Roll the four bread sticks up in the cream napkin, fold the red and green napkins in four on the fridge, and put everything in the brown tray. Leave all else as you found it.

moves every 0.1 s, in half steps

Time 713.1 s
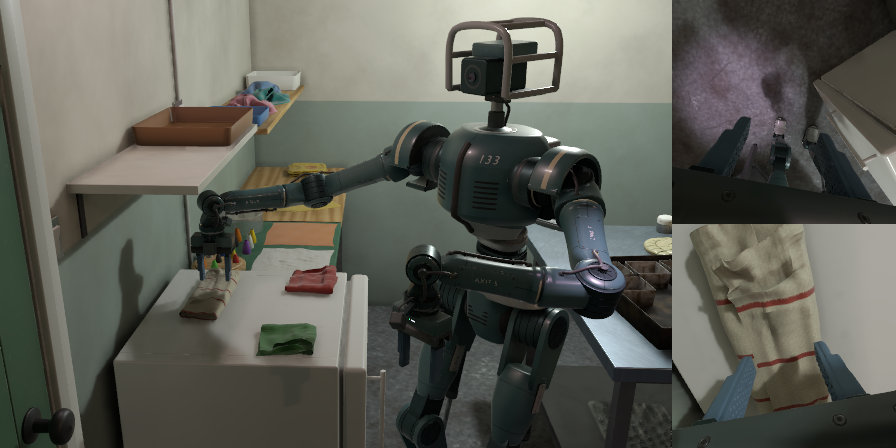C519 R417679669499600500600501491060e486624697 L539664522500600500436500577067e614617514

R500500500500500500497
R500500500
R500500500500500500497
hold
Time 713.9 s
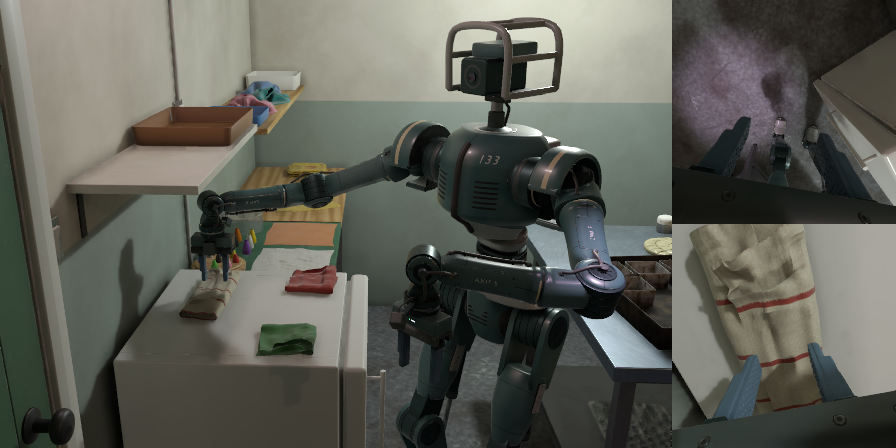C519 R417679669499600500600501491048e486624697 L539664522500600500436500577067e614617514

R500500500500500500497
hold
R500500500500500500504
hold
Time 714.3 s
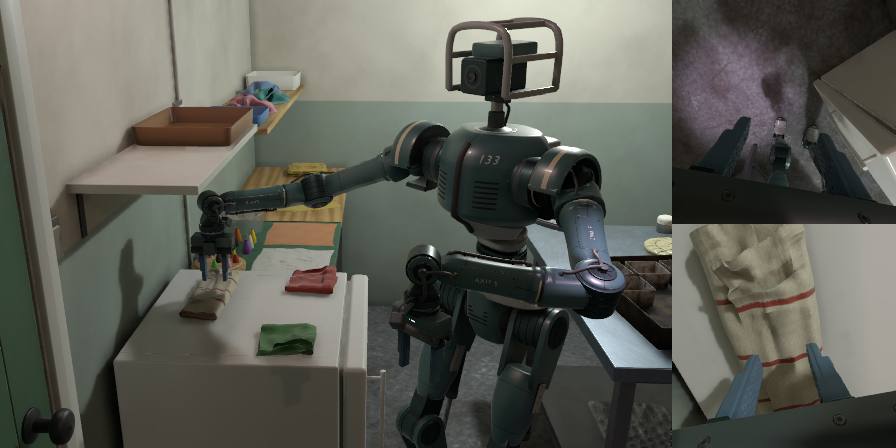C519 R417679669499600500600501491049e486624697 L539664522500600500436500577067e614617514

R500500500501500503515
R500500500500500507500
R500500500499500509520
R499500497499500509500
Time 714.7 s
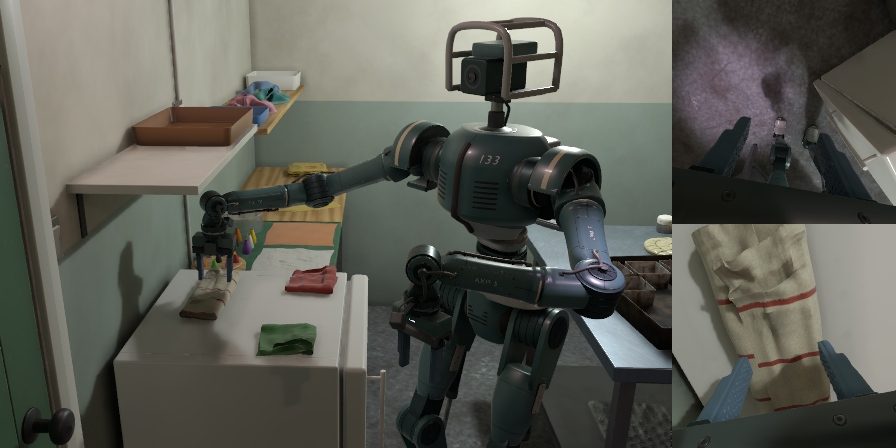C519 R417679669495600500599505491072e488625700 L539664522500600500436500577067e614617514

R501500498501500510520
R500500500501500510500
R500500500499500509516
R500502500501502510500
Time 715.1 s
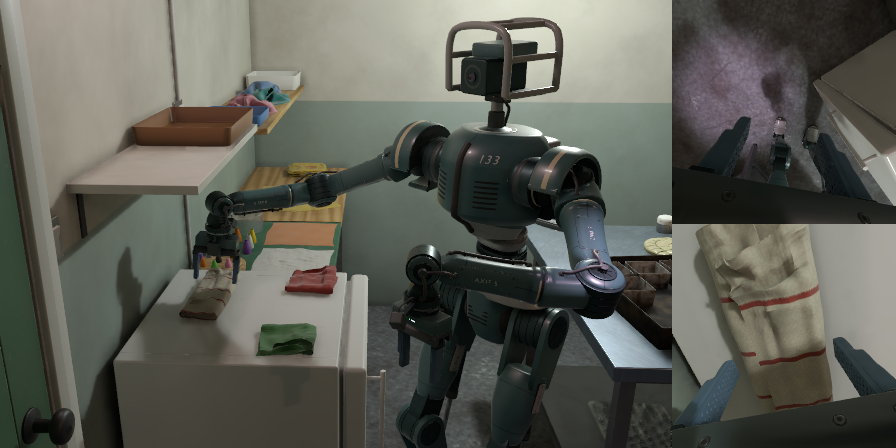C519 R417679669488599501599512491101e489626703 L539664522500600500436500577067e614617514

R500504500502502513507
R503510499503500515500
R503514499501500519500
R500520500500500516500
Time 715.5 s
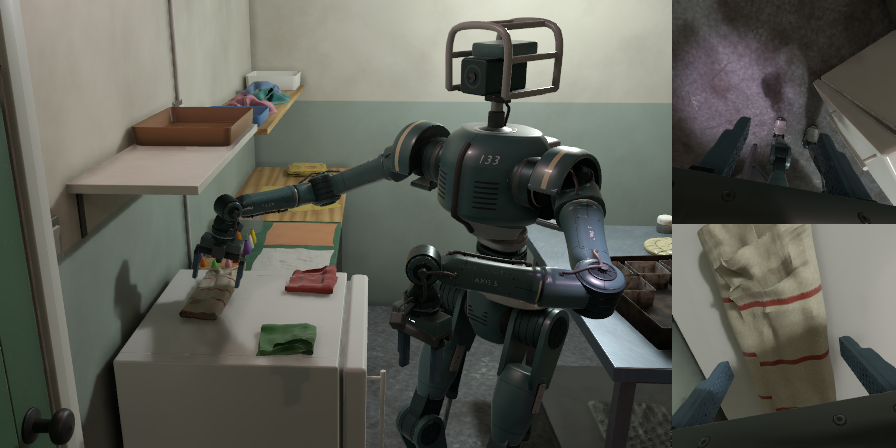C519 R417681669477597502597523491108e492626709 L539664522500600500436500577067e614617514

R500524500500500512500
R495522501
R492516502501500503500
R486510501501500498500
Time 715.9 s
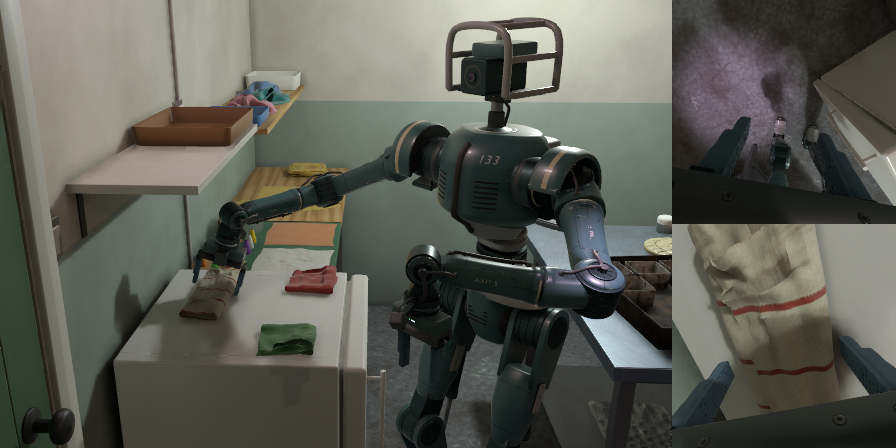C519 R416686669471596503595529491108e494628709 L539664522500600500436500577067e614617514

R481506501499500495500
R484506500497500489500
R490508501498500483500
R496510500499498481500
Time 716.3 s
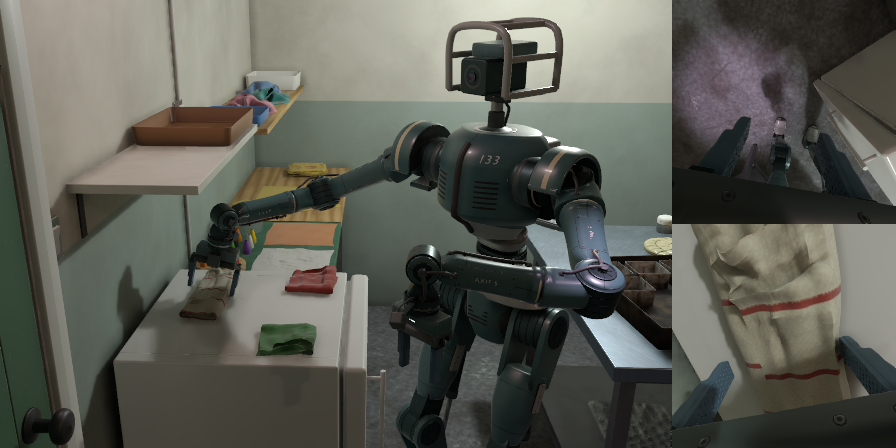C519 R413687670479598502597521490108e491628703 L539664522500600500436500577067e614617514

R498512499499498481500
R498514499499500481500
R498512499498500480500
R498510499498500483500
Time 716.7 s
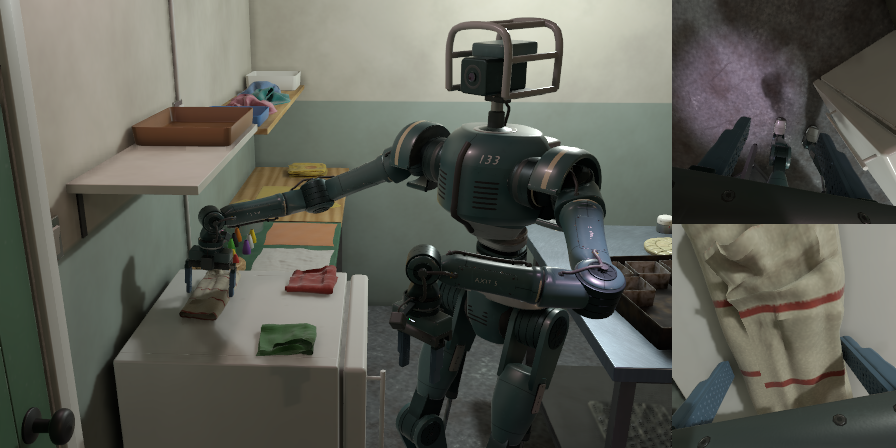C519 R412690669494600500599506491108e486627693 L539664522500600500436500577067e614617514

R501508498500500488500
R500504500500500493500
hold
hold
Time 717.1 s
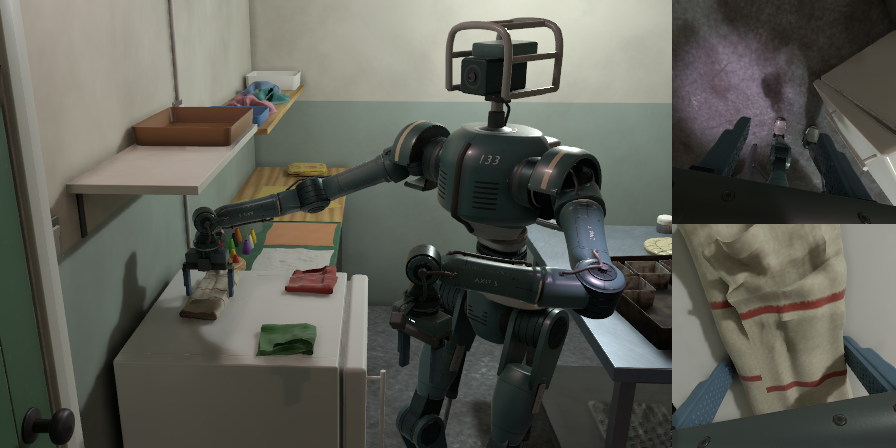C519 R412691669500600500600500491108e484625687 L539664522500600500436500577067e614617514

hold
R500500500
hold
R500504500
R500506500
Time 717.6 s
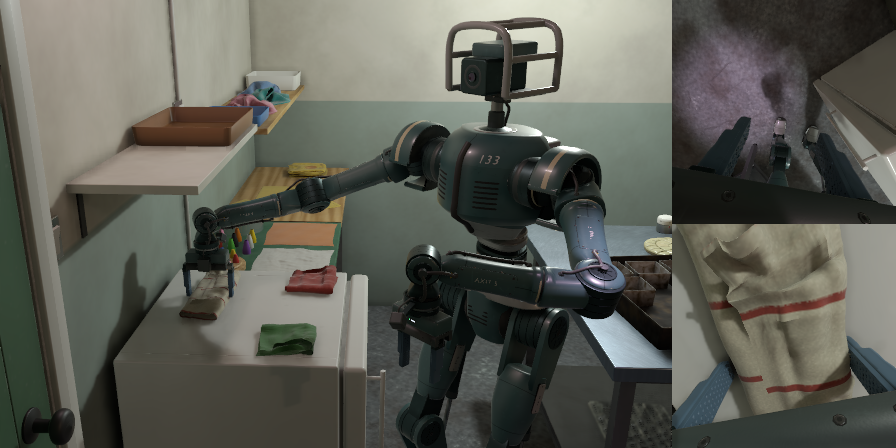C519 R412691669500600500600500491108e484625687 L539664522500600500436500577067e614617514

R500508500
R500508500
hold
hold
R500504500
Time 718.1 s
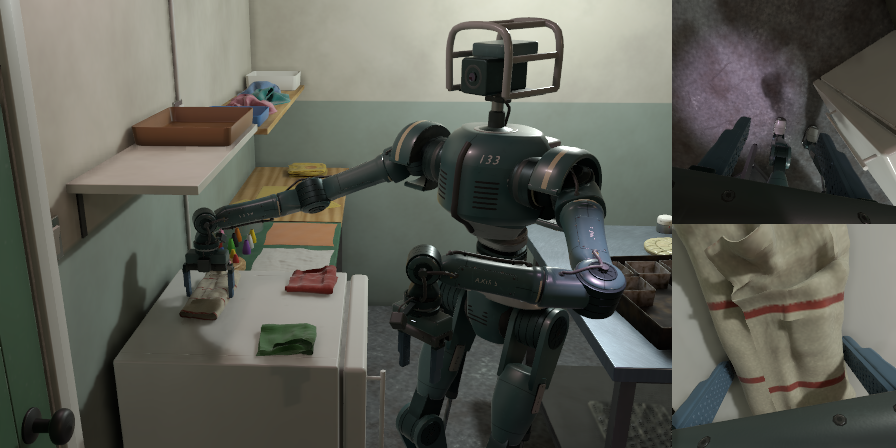C519 R412691669501600500600499491108e484625686 L539664522500600500436500577067e614617514

R500500500
hold
hold
R500500500501500503497
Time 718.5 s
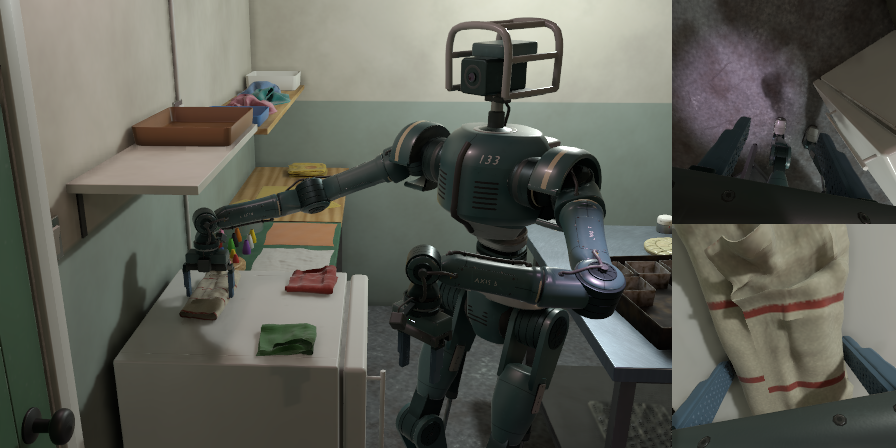C519 R413691669500600500600500491108e484625687 L539664522500600500436500577067e614618514

hold
R500500500500500500500
hold
R498500499500500500497
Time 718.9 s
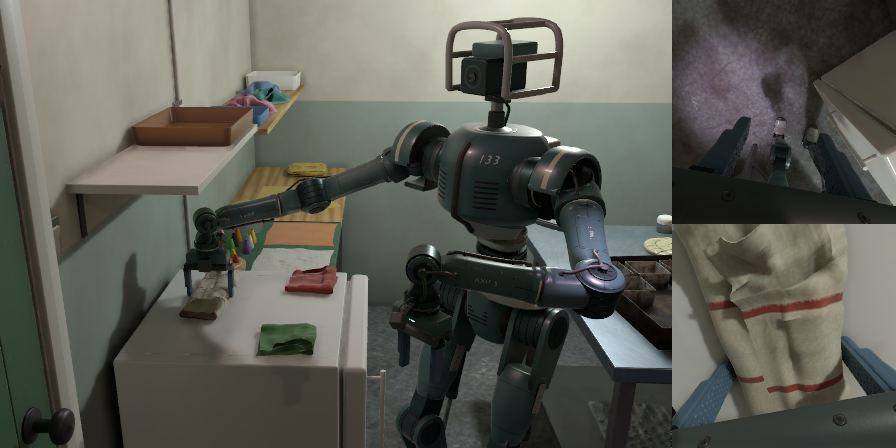C519 R413691669500600500600500491105e485625688 L539664522500600500436500577067e614617514

hold
R500500500500500500497
hold
R500502500500500500497
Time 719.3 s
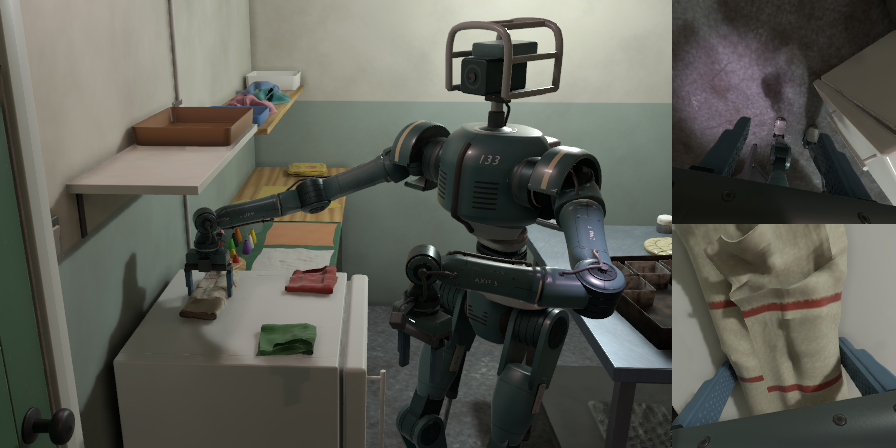C519 R413691669500600500600500491099e484625687 L539664522500600500436500577067e614617514

hold
R501500498500500500497
hold
R502500501500500500497
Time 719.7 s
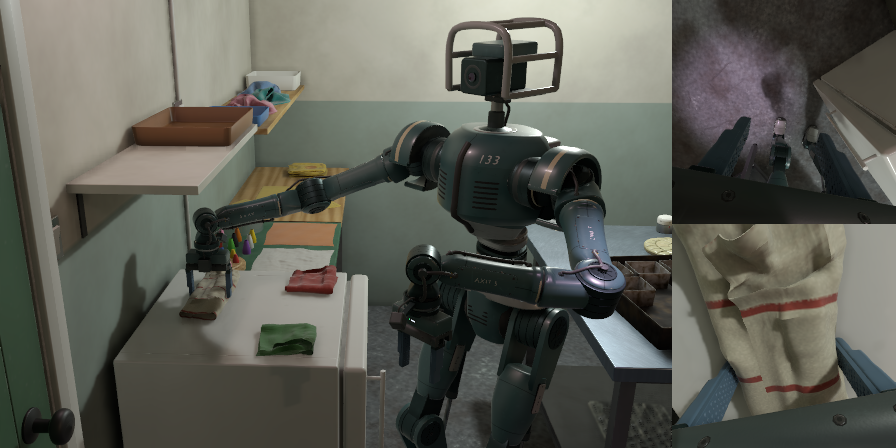C519 R413691669500600500600500491093e485625688 L539664522500600500436500577067e614617514

hold
R500500500500500500497
hold
hold
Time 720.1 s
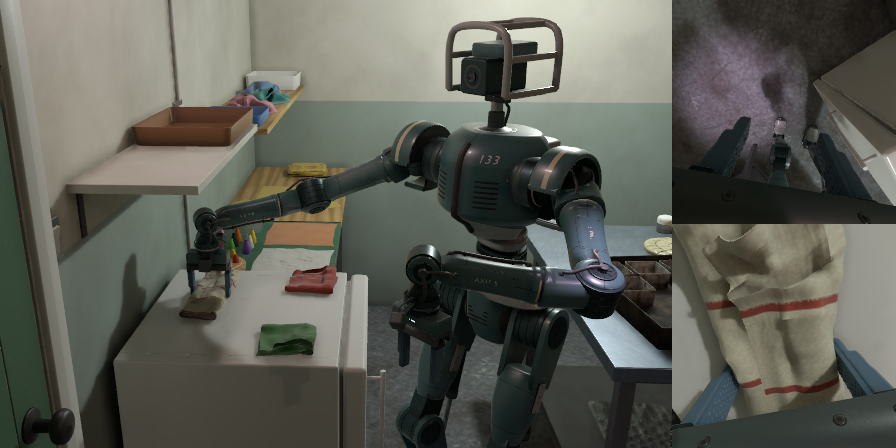C519 R413691669500600500600500491087e485625688 L539664522500600500436500577067e614617514

hold
R500500500499500502497
R500502500499500502496
R500502500500500500500
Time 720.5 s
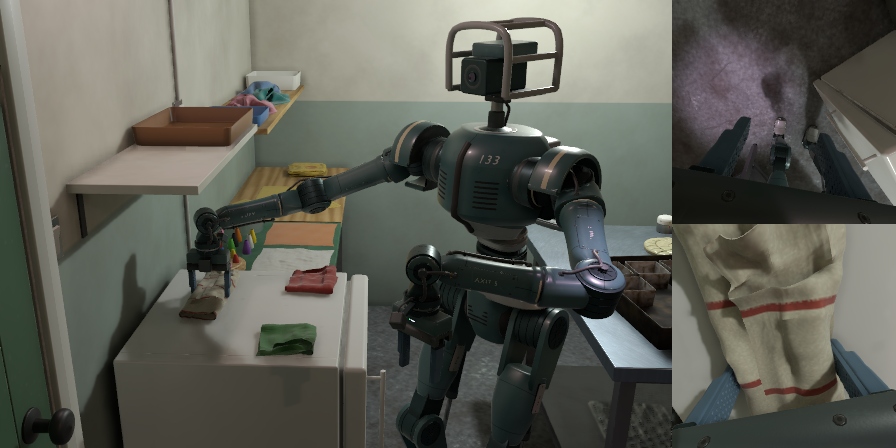C519 R413691669500600500600500491084e485626689 L539664522500600500436500577067e614617514

hold
hold
hold
R500500500500500500497
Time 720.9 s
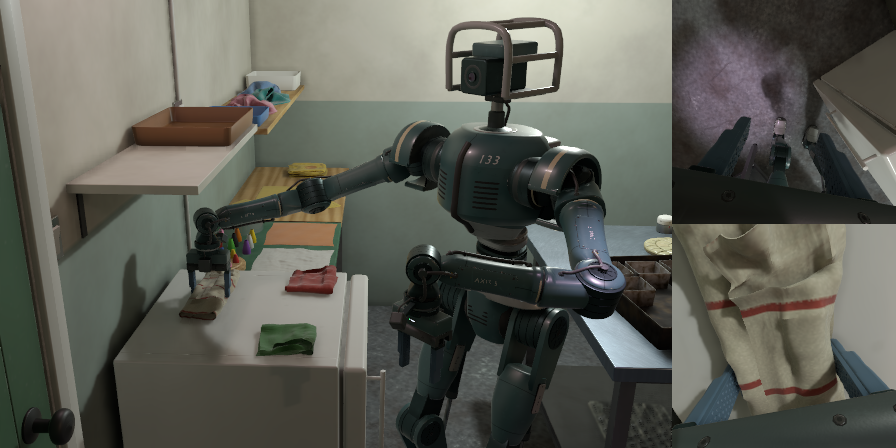C519 R413691669500600500600500491081e485625688 L539664522500600500436500577067e614617514

R500500500500500500496
hold
hold
R502502501500500500497
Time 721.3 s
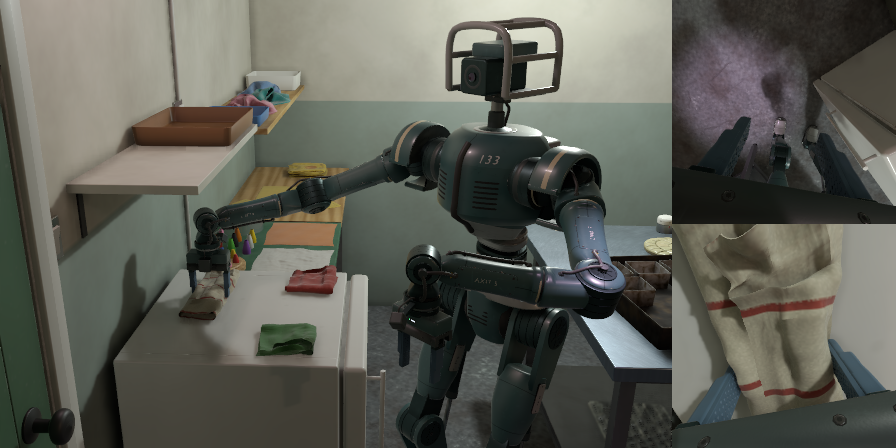C519 R413691669500600500600500491077e485625688 L539664522500600500436500577067e614617514

R502502501500500500496
hold
hold
R499500502500500500497
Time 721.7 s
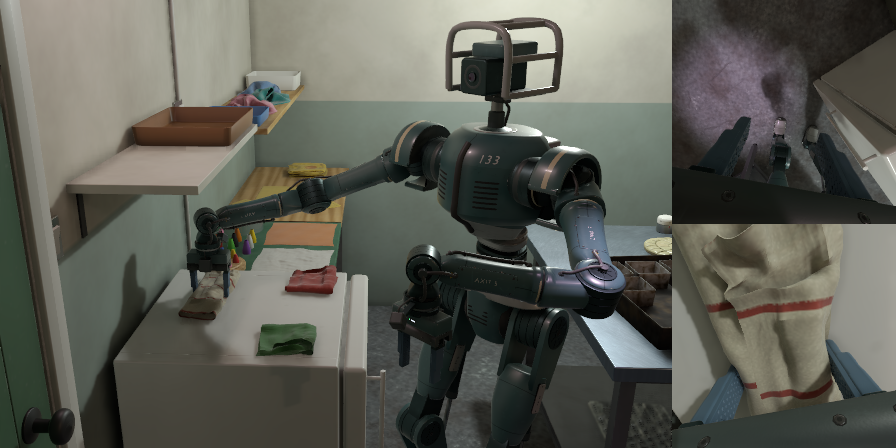C519 R413691669500600500600500491074e485626688 L539664522500600500436500577067e614617514

R500500500500500500496
R500502500
hold
hold
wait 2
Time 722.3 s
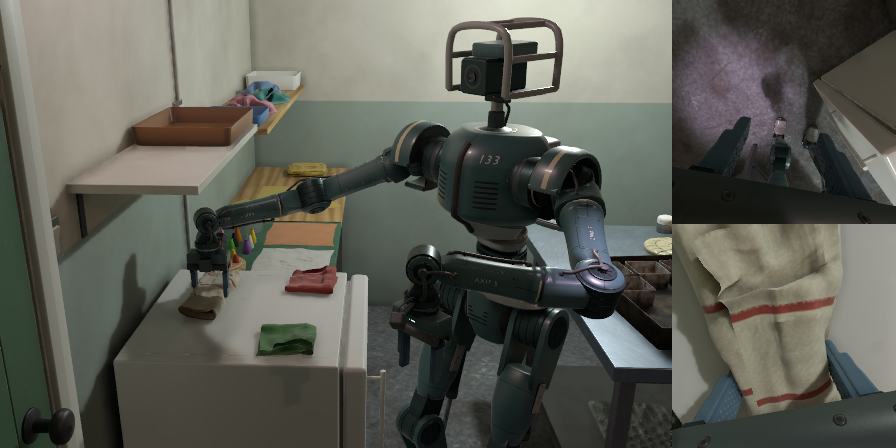C519 R413691669500600500600500491073e485625688 L539664522500600500436500577067e614617514

hold
hold
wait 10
R500498500
R500496500
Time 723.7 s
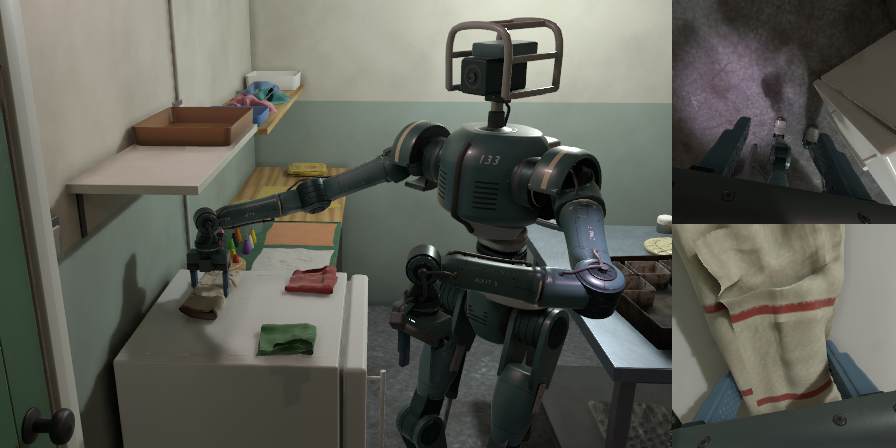C519 R413691669500600500600500491073e485625688 L539664522500600500436500577067e614617514

R500494500
hold
R500496500
R500498500502500501496
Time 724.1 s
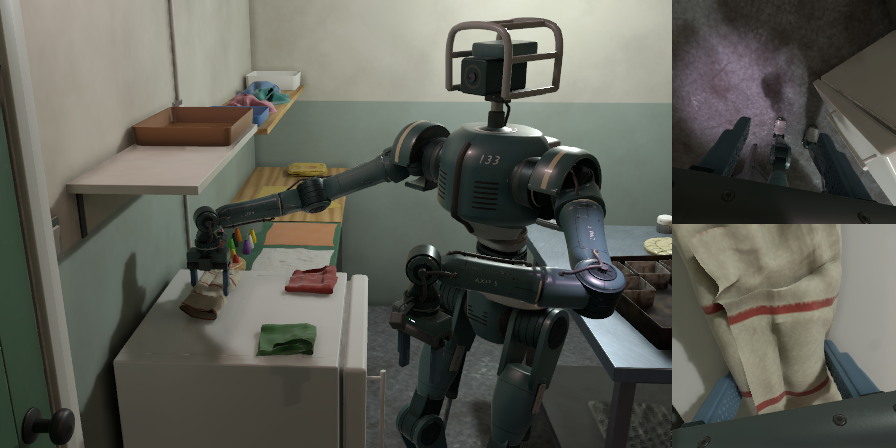C519 R413690669500600500600500491074e485625689 L539664522500600500436500577067e614617514

R499498502500500500509
R500500500500500500500
hold
hold
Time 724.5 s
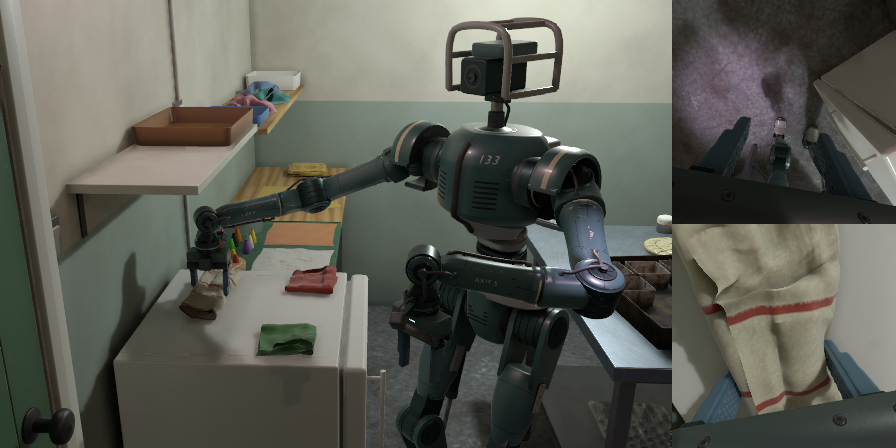C519 R413690669500600500600500491074e485625689 L539664522500600500436500577067e614617514

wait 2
R500496500
R500494500
R499494502
R500494500
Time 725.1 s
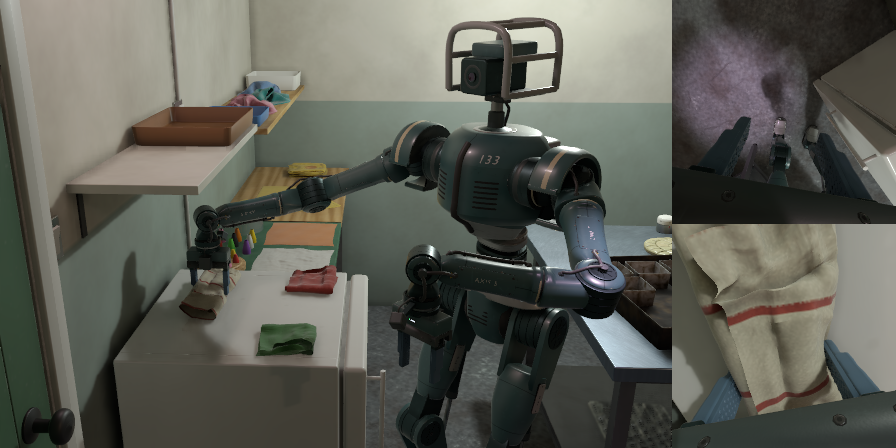C519 R413689669500600500600500491074e485625689 L539664522500600500436500577067e614617514

R500496500
R500498500
hold
hold
R500496500
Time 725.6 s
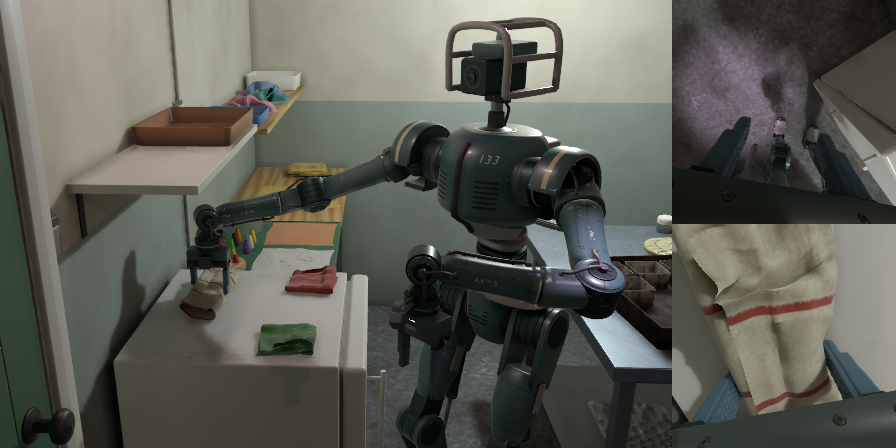C519 R413689669500600500600500491074e485625690 L539664522500600500436500577067e614617514

hold
R500496500
R500494500
R500492500
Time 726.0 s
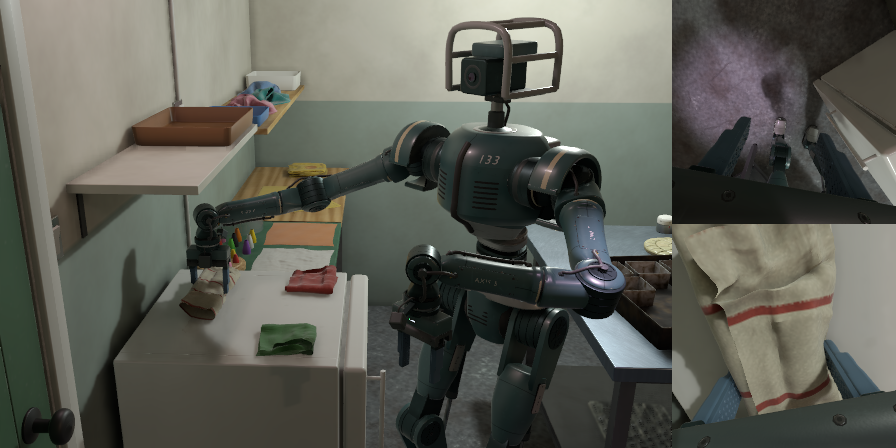C519 R413688669500600500600500491074e485625690 L539664522500600500436500577067e614617514

R500492500
R500494500
R500494500
R500494500
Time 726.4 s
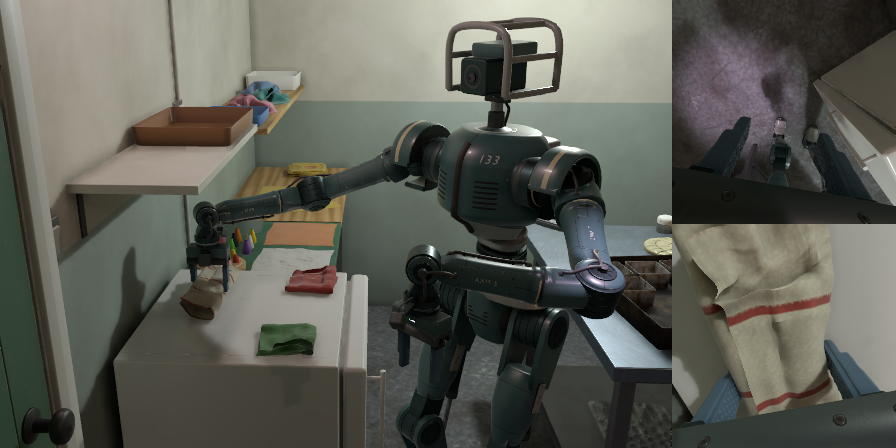C519 R413687669500600500600500491074e485624690 L539664522500600500436500577067e614617514

hold
hold
hold
R500494500
R502488501
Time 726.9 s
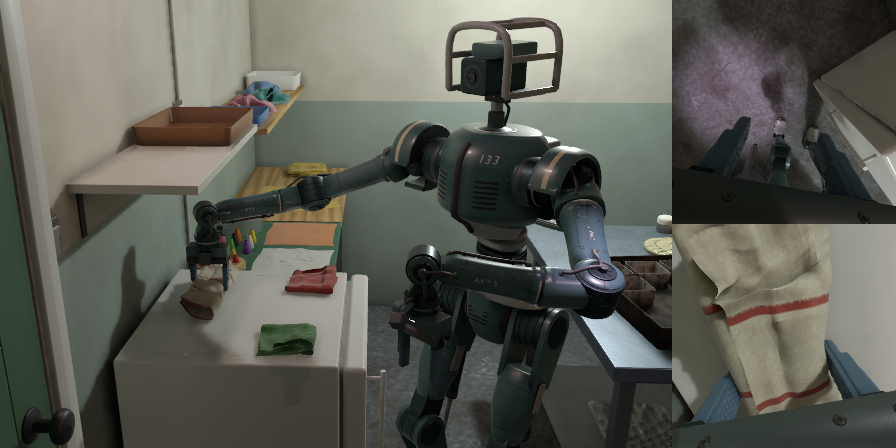C519 R413686669500600500600500491074e485624691 L539664522500600500436500577067e614617514

R503484499
R504482500
R507482500
R507486500
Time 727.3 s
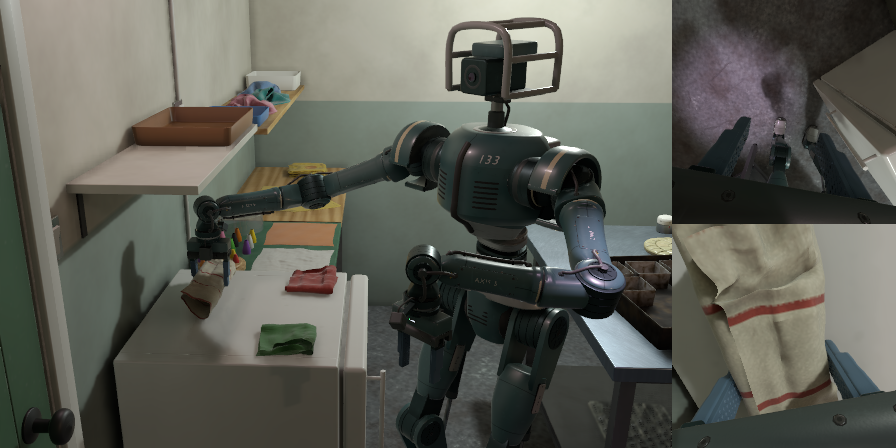C519 R414683669500600500600500491074e485624693 L539664522500600500436500577067e614617514

R508488498
R510488499
R512488500
R514490499
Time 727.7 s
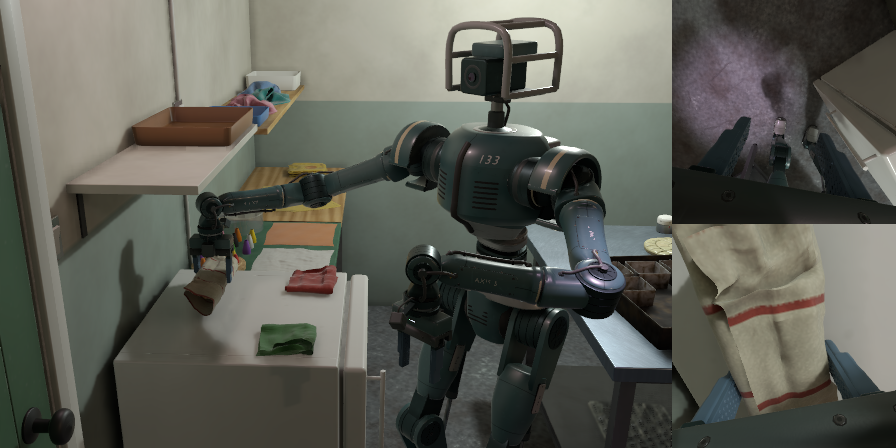C519 R416680669500600500600500491074e486624696 L539664522500600500436500577067e614617514

R517490498
R519490499
R521494500e512510519
R522494499
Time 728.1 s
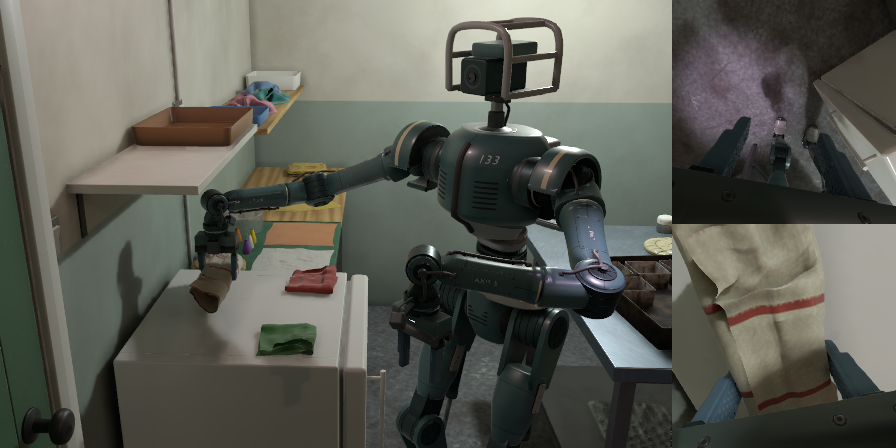C519 R420678669500600500600500491074e488625701 L539664522500600500436500577067e614617514

R517498498
R512498500
hold
hold
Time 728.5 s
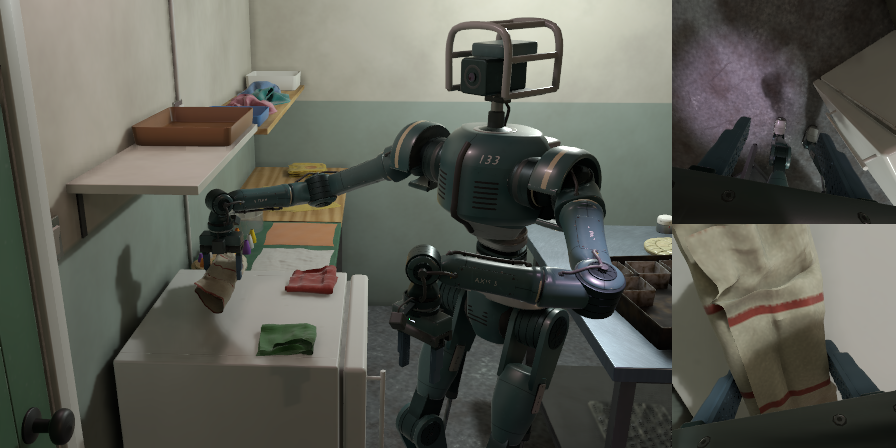C519 R423678669500600500600500491074e489625703 L539664522500600500436500577067e614618514

hold
hold
hold
R507498500
R514496499
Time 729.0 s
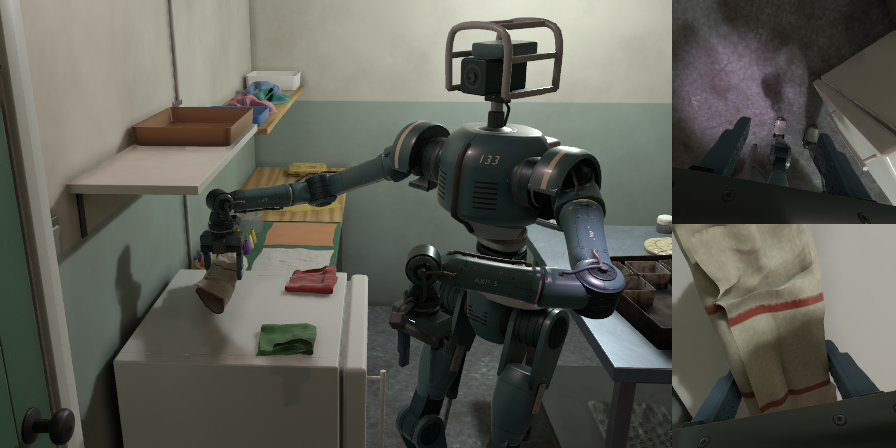C519 R424678668500600500600500491074e489625704 L539664522500600500436500577067e614617514

R523494500
R529494498
R531492499
R529492498498500499497
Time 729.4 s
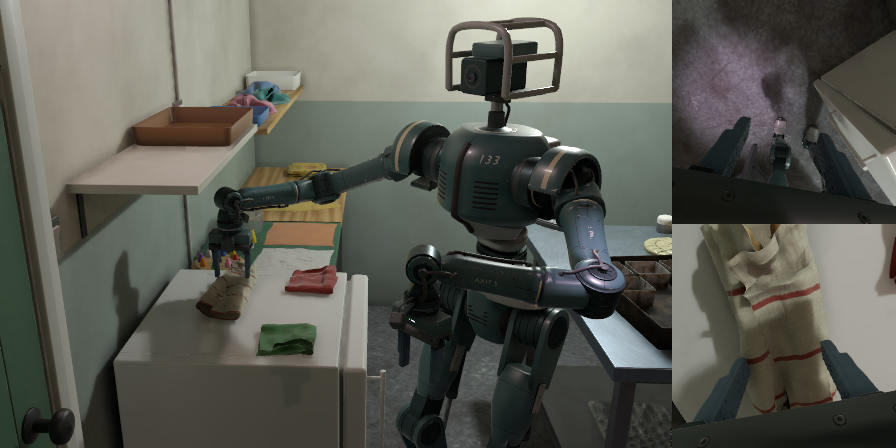C519 R430676668500600500600500491073e492625709 L539664522500600500436500577067e614617514

R528494500
R529494498500502500500
R530492501
R528490500
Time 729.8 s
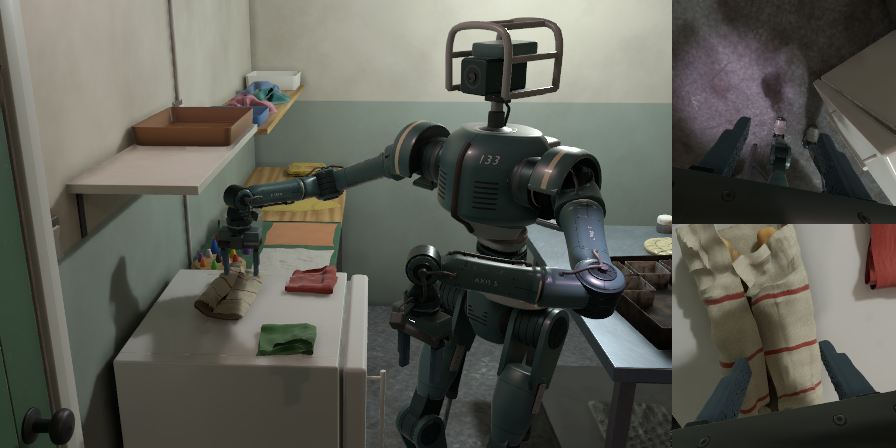C519 R436675668499600500600501490070e494624714 L539664522500600500436500577067e614618514

R526490499500500500497
R517494498
R506498501501500498497
hold
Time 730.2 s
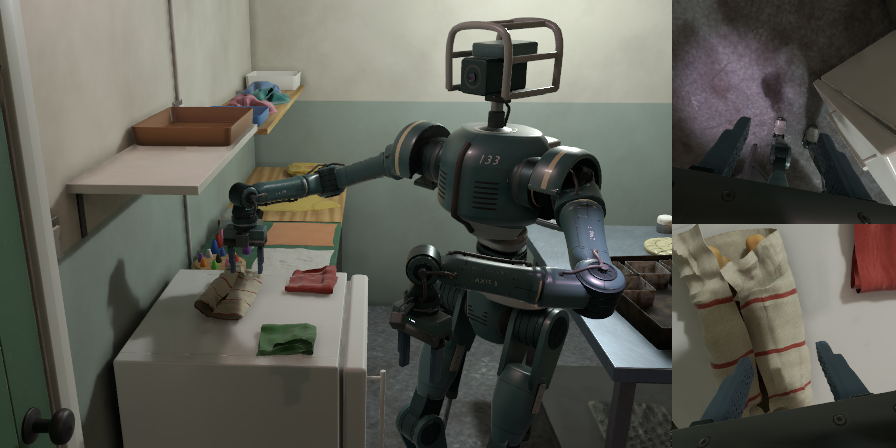C519 R439673668500600501600500490064e495623717 L539664522500600500436500577067e614618514

R500502500498498499497
hold
R500500500500500500497
hold
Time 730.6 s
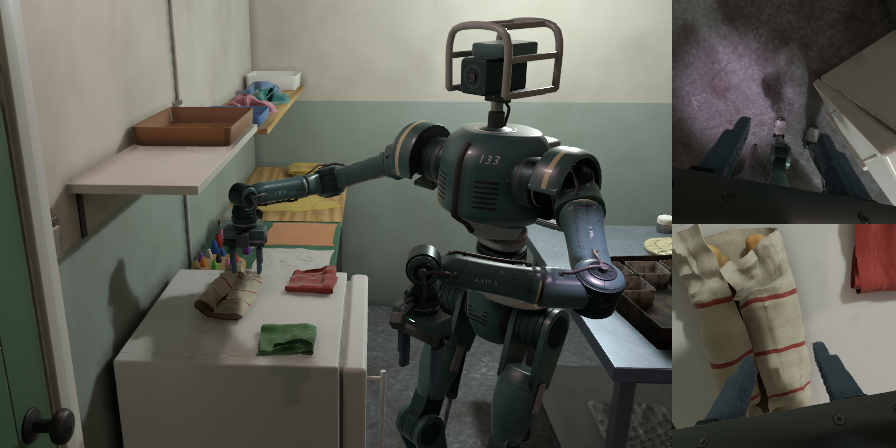C519 R439674668500600500600500491058e495623717 L539664522500600500436500577067e614618514

R500500500500500500497
hold
R500500500500500500497
R500500500
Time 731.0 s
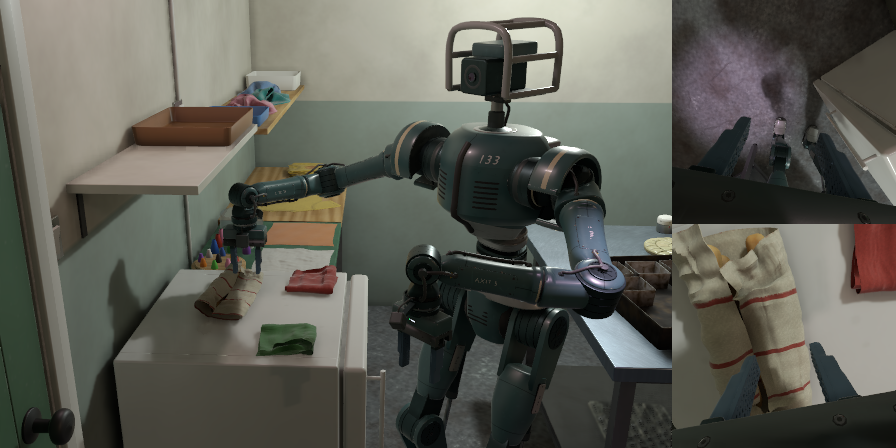C519 R439674668500600500600500491052e495623717 L539664522500600500436500577067e614618514

R500500500500500500497
hold
R500500500500500500497
hold
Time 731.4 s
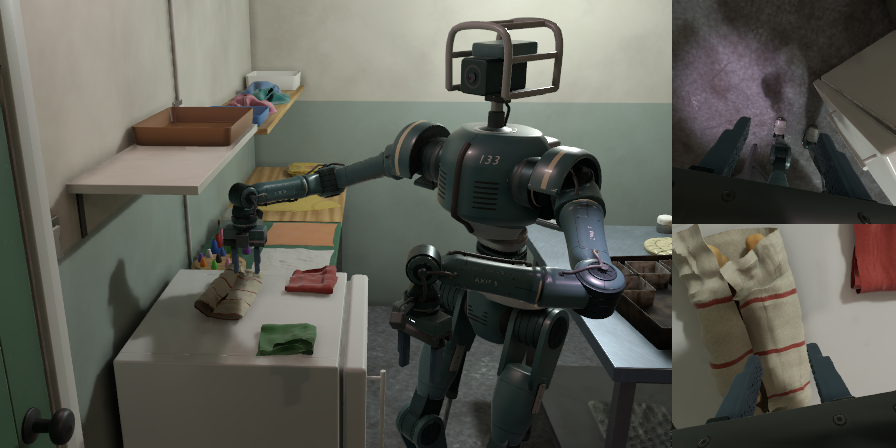C519 R439674668500600500600500491046e495623717 L539664522500600500436500577067e614618514

R500500500500500500497
hold
R500500500500500500497
hold
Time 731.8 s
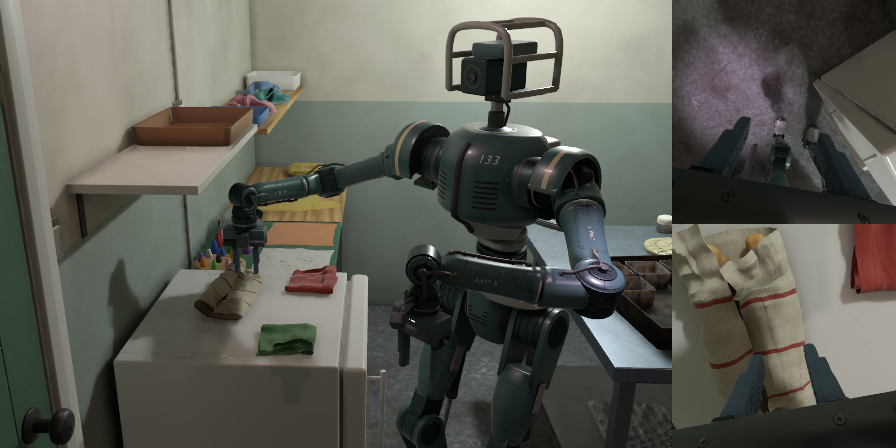C519 R439674668500600500600500491040e495623717 L539664522500600500436500577067e614618514

R500500500500500500497
hold
R500500500500500500497
hold
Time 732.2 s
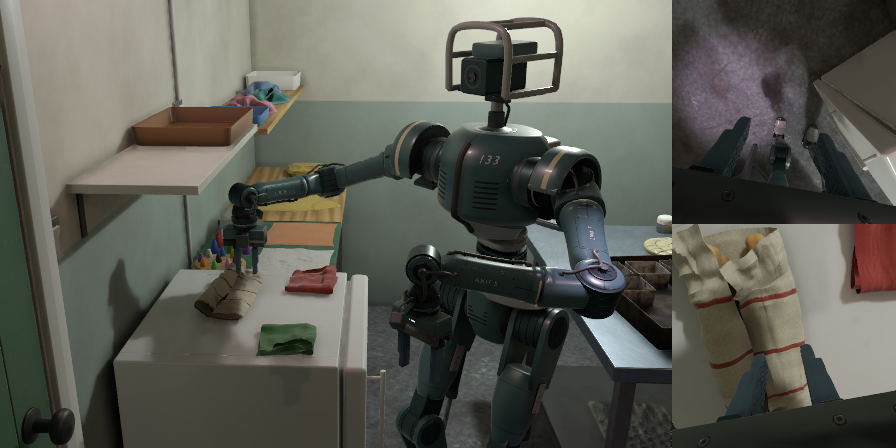C519 R439674668500600500600500491034e495623717 L539664522500600500436500577067e614618514

R500500500500500500523
R506500501500504500500
R515500502500512500519
R524498503499520502500
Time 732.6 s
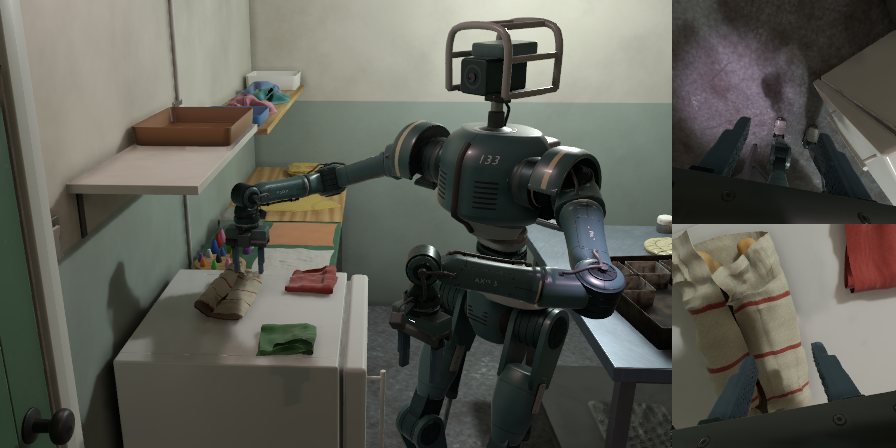C519 R441674668500600500599500485056e496622718 L539664522500600500436500577067e614618514

R532498505499528502500
R536498505500532500500
R536498505500532500497
R536498505500532500500
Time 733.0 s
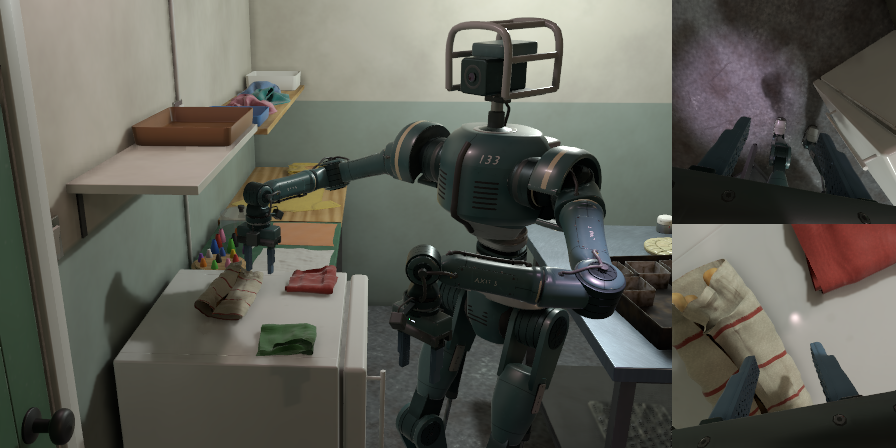C519 R448673669499600500593501463053e499619724 L539664522500600500436500577067e614618514

R536498505499534502500
R536500505499534502500
R535500504500532500500
R532500505500532500500
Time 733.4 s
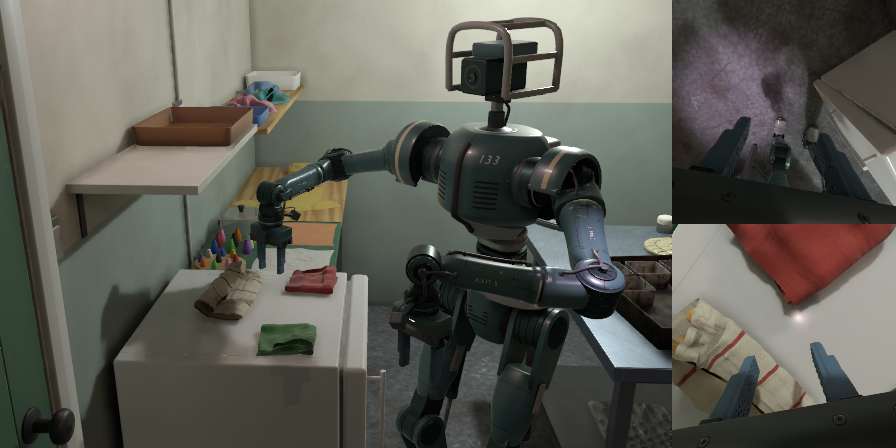C519 R456673670497600500581502441053e502613729 L539664522500600500436500577067e614618514

R531500507499534502497
R533500508499534502500
R531500507499532502500
R530502504499532502500
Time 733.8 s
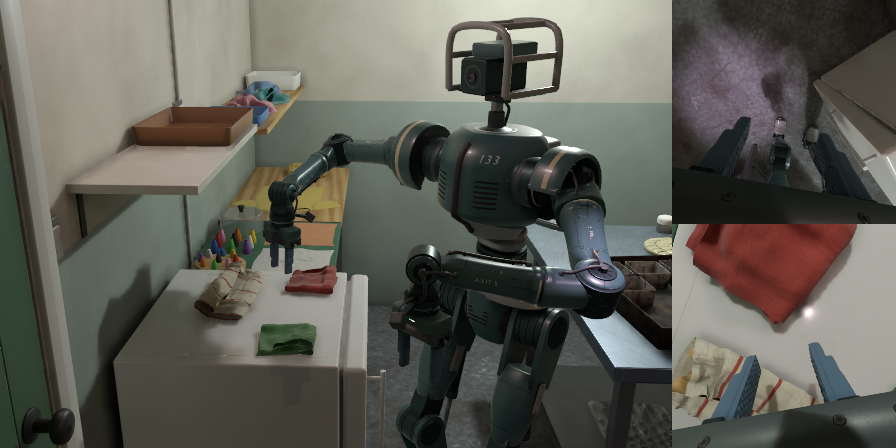C519 R463673671495600500564503423050e503603733 L539664522500600500436500577067e614618514

R530504504499532502500e486400492
R530506504498532499500
R529506506497534501500
R527510505497534501500
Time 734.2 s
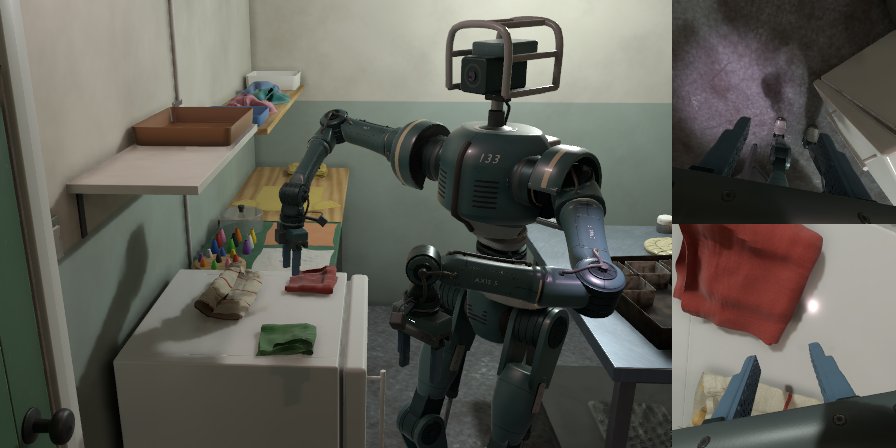C519 R469674672494600500543503410050e501585731 L539664522500600500436500577067e614617514

R526510504497532501500
R526512504499532502500
R526512504499532502500
R526514504499532502500
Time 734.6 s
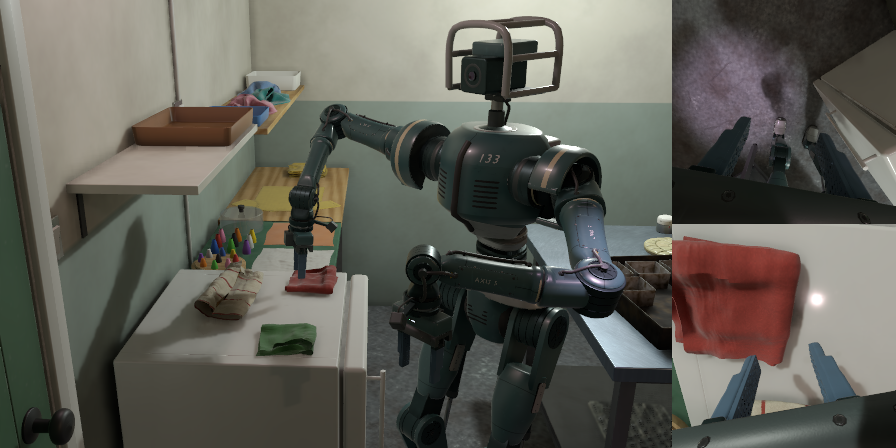C519 R475677673493600500520502402050e501581731 L539664522500600500436500577067e614617514

R525514505499532502500
R525516505499532502500
R523516504497532501500
R519514504497528501500
